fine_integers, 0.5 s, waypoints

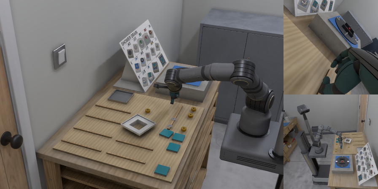R 444 -6 62, 0 -2 -100, 0 -100 2, 15, tips 14 20 91, 14 59 91, 5 37 62. Base. Camera 92 1423 947, 30 -81 -50, -94 -35 2
44357,-615,6189,31229,-24,44,1525,1419,1998,9061,1406,5909,9117,513,3657,6232,0,0,0

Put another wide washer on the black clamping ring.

41644,8024,3157,31219,-52,65,1553,1423,2010,9061,1400,5923,9123,514,3659,6244,-2,-5,0
